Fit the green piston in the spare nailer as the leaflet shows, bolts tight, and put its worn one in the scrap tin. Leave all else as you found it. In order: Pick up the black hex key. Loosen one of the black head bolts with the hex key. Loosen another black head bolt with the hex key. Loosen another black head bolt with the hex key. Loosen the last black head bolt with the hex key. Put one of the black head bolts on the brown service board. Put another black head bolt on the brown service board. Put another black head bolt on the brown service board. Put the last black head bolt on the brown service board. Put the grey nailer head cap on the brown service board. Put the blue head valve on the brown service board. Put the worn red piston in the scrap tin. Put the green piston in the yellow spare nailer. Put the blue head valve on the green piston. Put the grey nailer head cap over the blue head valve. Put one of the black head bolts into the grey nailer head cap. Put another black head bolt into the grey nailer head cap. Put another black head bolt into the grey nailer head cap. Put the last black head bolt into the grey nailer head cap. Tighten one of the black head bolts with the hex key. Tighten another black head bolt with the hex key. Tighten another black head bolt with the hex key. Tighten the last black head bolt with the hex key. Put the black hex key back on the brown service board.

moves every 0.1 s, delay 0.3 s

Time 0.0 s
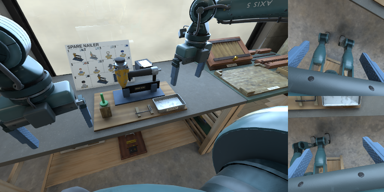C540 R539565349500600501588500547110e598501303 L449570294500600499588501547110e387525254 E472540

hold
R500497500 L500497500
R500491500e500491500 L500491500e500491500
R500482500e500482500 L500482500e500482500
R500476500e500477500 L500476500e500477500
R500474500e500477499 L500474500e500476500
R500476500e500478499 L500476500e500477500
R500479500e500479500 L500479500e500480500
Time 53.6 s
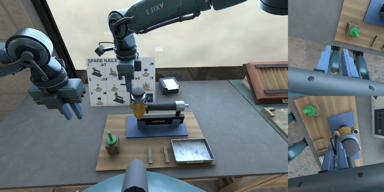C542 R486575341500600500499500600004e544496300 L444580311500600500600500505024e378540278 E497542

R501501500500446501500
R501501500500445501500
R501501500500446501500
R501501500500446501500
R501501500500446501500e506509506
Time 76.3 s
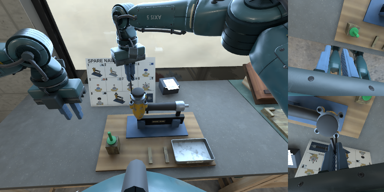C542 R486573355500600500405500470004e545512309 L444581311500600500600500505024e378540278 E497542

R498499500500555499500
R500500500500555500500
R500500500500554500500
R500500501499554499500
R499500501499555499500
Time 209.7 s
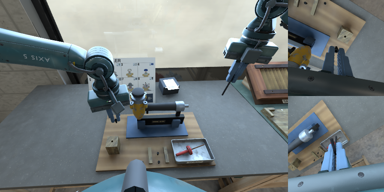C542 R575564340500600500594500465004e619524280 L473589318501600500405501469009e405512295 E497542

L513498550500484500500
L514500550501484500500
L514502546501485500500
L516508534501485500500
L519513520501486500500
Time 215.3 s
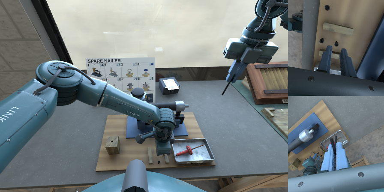C542 R575564340500600500594500465004e619525280 L515637309500600500497500600019e449545309 E497542

hold
hold
L500507500
L500514500
L499516500
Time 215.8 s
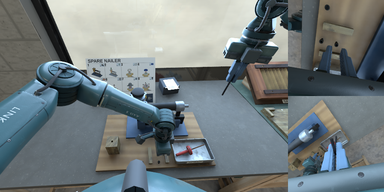C542 R575564340500600500594500465004e619524280 L515637309500600500496500600019e450545309 E497542

L499514501501500499500
L500510500
hold
hold
L500499500500500500493
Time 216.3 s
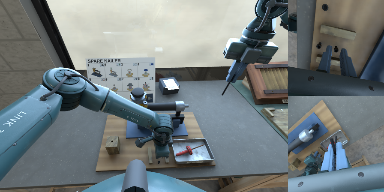C542 R575564340500600500594500465004e619524280 L515644309500600500496500600019e450549309 E497542

hold
L500500500500500500494
L500500500500500500496
hold
L500500500500500500497
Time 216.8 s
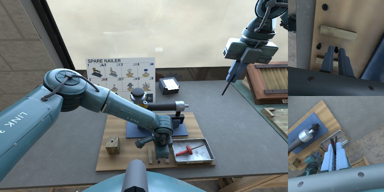C542 R575564340500600500594500465004e619524280 L515644309500600500496500600009e451549309 E497542

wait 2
L500482500500498500500
L500464501500495500500
L499454503500492500500
L498452504499490500500
L498450506499489500500
L498450507500489500500
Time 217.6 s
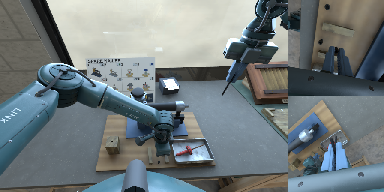C542 R575564340500600500594500465004e619524280 L515636309500600500492500600009e449544309 E497542

L498449507500489501500
L499449507499489501500e493470495
L498450508500489500500
L497452511500489500500
L496460517500489500500
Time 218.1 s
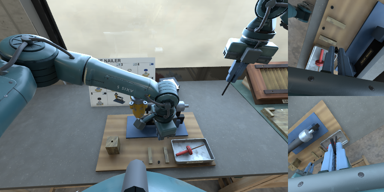C542 R575564340500600500594500465004e619524280 L514609312500600500473500596009e443529309 E497542

L495470525500490500500
L492482535499490500500
L490491543499489500500
L489497549500489500500
L489499550501489500500
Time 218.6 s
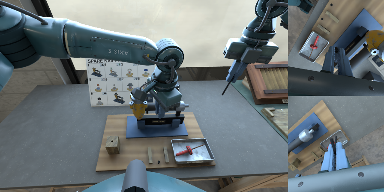C542 R575564340500600500594500465004e619524280 L512586321500600500453500589009e439517306 E497542

L489500548501489500500
L488502544500489500500
L485507532500490500500
L483512519501491500500
L488513508501494500500
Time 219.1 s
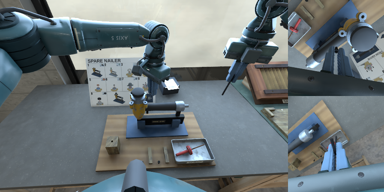C542 R575564340500600500594500465004e619524280 L506584346500600500436500577009e442521307 E497542

L495511501
L499506499
hold
hold
L500500500
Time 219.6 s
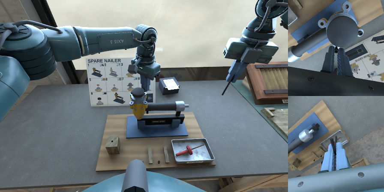C542 R575564340500600500594500465004e619524280 L500589355500600500427500568009e442526308 E497542

L500501500
L500503500
L500505500
L500506500
L500506500
L500506500
